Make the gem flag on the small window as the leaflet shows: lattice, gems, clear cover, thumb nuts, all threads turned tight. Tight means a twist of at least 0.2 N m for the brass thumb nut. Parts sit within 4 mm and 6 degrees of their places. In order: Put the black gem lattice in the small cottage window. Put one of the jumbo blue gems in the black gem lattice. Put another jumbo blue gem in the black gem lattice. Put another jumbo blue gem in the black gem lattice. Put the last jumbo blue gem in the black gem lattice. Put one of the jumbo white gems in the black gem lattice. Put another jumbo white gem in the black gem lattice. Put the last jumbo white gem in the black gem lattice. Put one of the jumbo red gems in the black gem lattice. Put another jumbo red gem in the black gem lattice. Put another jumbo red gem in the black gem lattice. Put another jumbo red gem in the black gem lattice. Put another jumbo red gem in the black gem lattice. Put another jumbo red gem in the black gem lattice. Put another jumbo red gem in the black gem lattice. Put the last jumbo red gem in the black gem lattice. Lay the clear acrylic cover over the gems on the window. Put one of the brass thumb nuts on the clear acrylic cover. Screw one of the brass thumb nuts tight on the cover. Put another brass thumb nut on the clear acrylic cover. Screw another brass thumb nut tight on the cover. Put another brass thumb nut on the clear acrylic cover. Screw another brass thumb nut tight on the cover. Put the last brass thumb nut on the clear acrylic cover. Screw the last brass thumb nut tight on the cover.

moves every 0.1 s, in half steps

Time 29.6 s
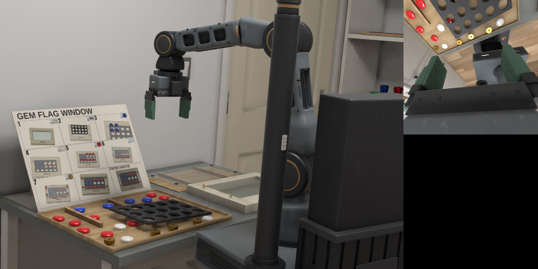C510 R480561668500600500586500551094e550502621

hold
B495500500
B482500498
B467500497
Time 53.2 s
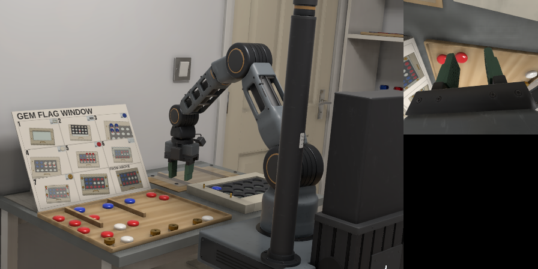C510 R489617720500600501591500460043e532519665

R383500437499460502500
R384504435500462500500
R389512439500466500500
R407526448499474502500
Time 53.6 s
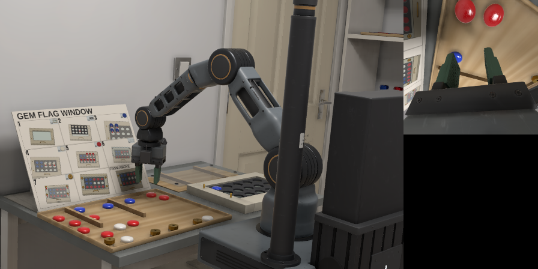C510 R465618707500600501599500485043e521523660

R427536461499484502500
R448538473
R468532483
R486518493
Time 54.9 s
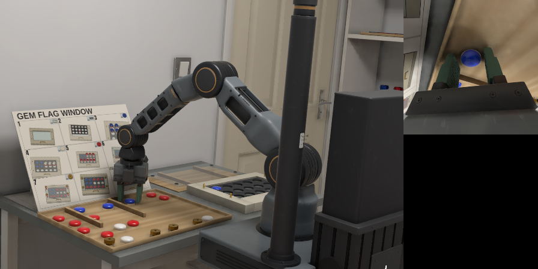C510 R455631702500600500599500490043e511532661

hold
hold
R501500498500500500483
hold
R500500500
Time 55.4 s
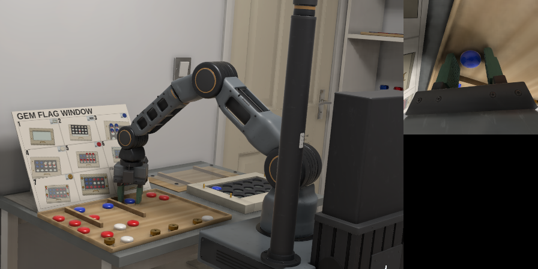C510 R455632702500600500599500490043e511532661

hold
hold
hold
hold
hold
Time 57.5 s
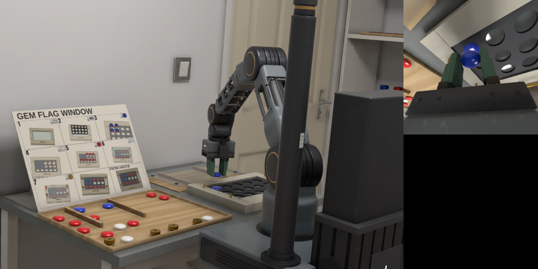C510 R524617742500600500592501538031e544521674

R564520540501490498500
R539522524
R517514511
R505506503500500500500
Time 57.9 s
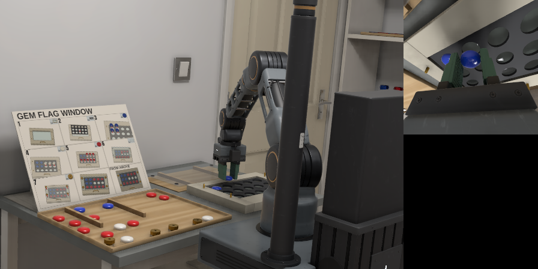C510 R532621747500600500591500541031e548524678

hold
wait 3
R497498501
hold
hold
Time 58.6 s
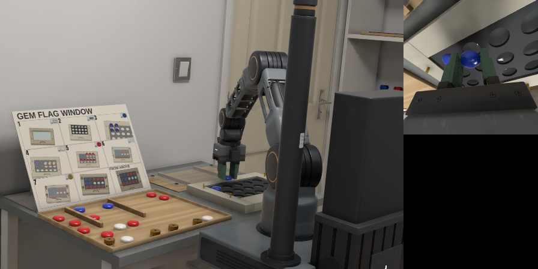C510 R531621747500600500591500541031e548524678

hold
R503516499
R504530498
R504532498
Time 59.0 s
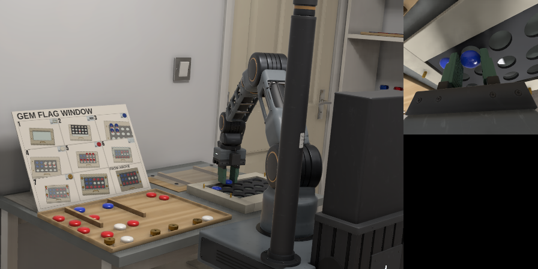C510 R532625747500600500591500541031e548525680

R501524498500500500510
R500512500500500500505
hold
R500500500
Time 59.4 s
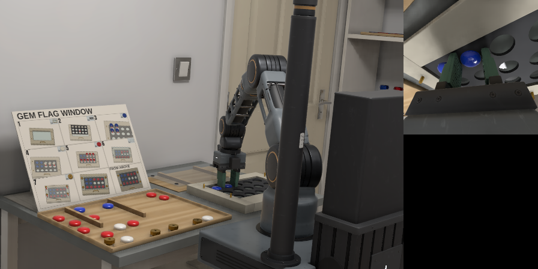C510 R532627747500600500591500541040e547527681

hold
hold
hold
hold
R500484500
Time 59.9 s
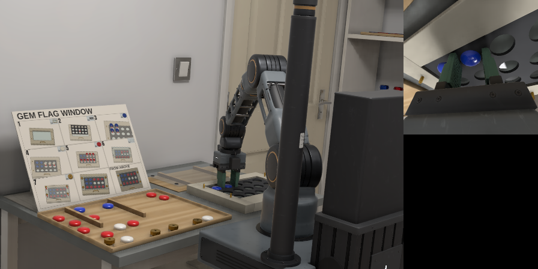C510 R532627747500600500591500541036e547527681

R495468497500502500500
R480452487500508500500
R458448472500514500500
R430462454500522500500
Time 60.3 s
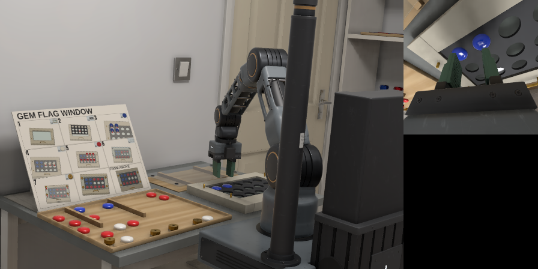C510 R525617743500600500594500534036e546522676

R408486436500530500507
R397498431500534500500
R397500431498534499500
R397500431500534500500
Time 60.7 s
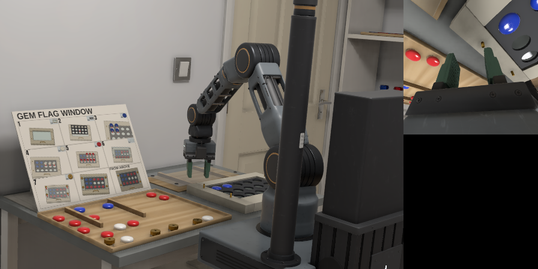C510 R503616728501600500599499510043e538519668

R395500430500534500500
R394500428499534502500
R395502430499534502500
R395502430500534500500
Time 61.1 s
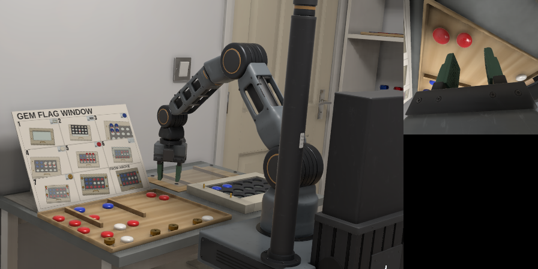C510 R480617713500600500599500485043e529519662

R393500429500534500500
R393500429499534502500
R397502431499534502500
R400506434500532500500
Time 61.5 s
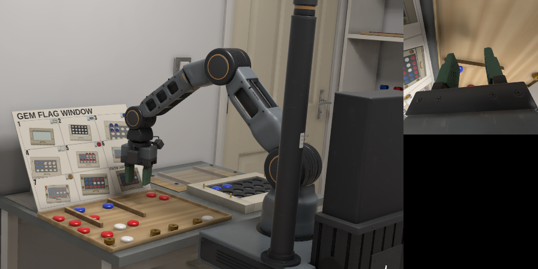C510 R458617699501600500592499461043e518523657

R405512437500528500500
R420526447499520502500
R438538459499510502500
R456538473
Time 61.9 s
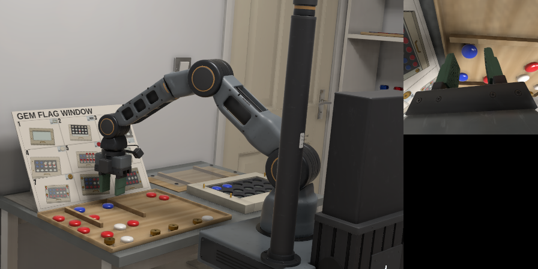C510 R442623688501600500586499450043e508531654

R472528484502502501500
R488514492
R497504498
hold
hold
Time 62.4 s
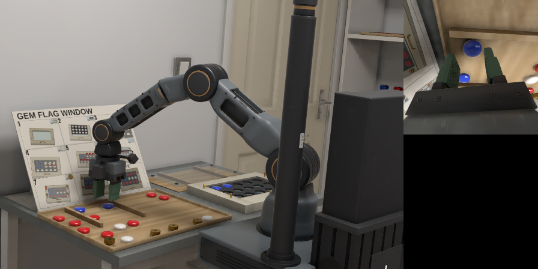C510 R439626686500600500586500449043e505534653

hold
hold
R502500501
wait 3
R504512501
R506524502
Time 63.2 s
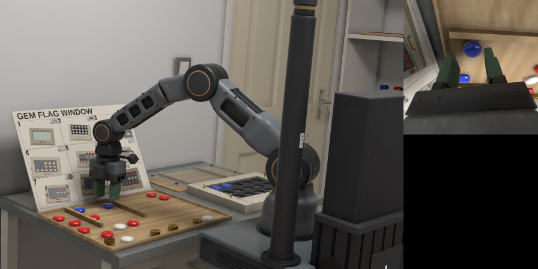C510 R439626687500600500586500449043e505534653

R506530502
R504526501
R503518499
R503520499497500501483
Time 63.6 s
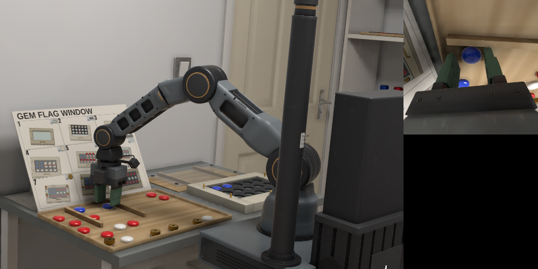C510 R440629687501600501586500449043e504535654

hold
hold
hold
hold
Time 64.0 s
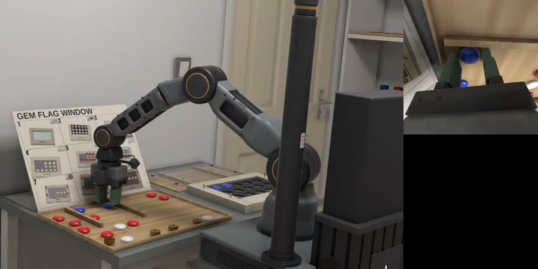C510 R441629686502600499586498449033e504535654

hold
hold
hold
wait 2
R499502502500500500500
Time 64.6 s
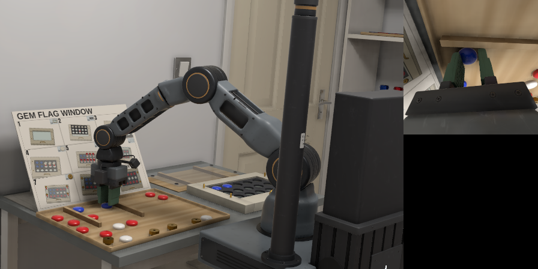C510 R441629687501600500586499449026e504535654

hold
hold
hold
R500500500500500500500
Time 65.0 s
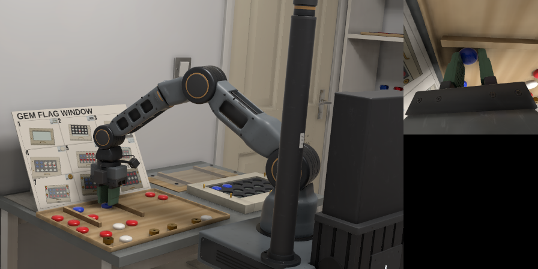C510 R440629687502600500586498449026e504535654

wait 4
R500500500500500500517
hold
hold
hold
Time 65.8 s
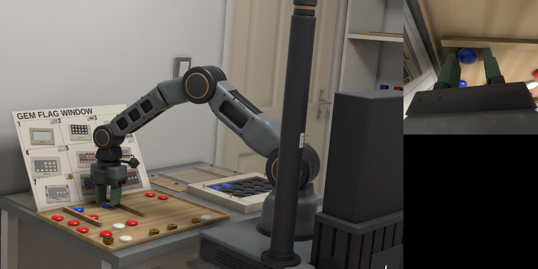C510 R440629687502600500586498449043e504535654

hold
hold
R500498500501500503500
R500496500499498504500
R500488500
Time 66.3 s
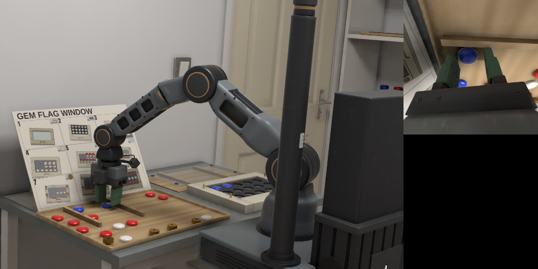C510 R440629687501600500586499449043e504534654

R499480502
R498480499
R500490500
hold
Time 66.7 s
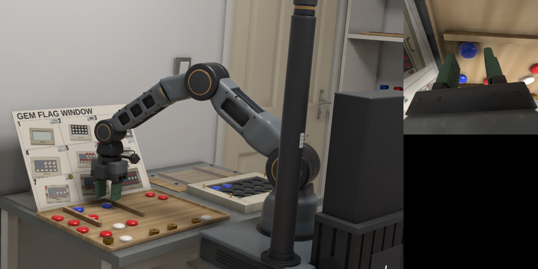C510 R440625687500600500586500449043e505533653

R500500500
hold
R499498502500506500500
R498498503500518500500
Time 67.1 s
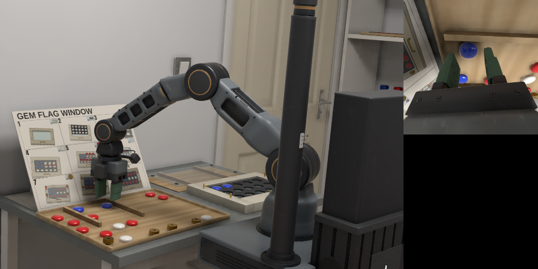C510 R440625687500600500585500447043e505533653

R497498505500526500500
R495498504500528500500
R496500502500520500500
hold
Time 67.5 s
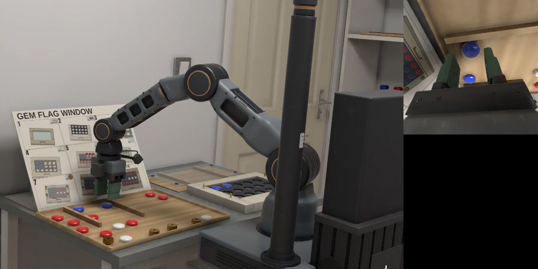C510 R439625688500600500574499433043e505534654

R500500500
hold
hold
R500514500502500501500
R500528500
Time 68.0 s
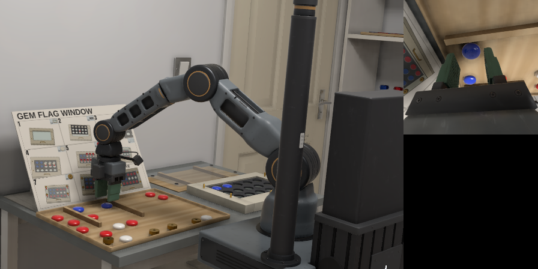C510 R439627688500600500574500433043e505534654

R499532497
R498526499
R500514500
hold
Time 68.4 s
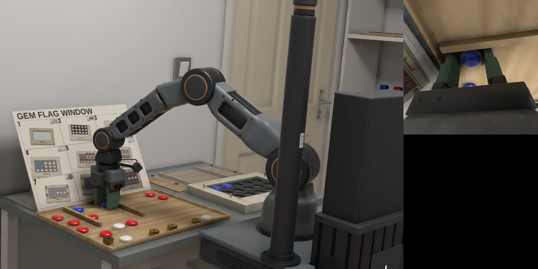C510 R439631687500600500574500433043e503536654

hold
R500500500500500500483
hold
hold
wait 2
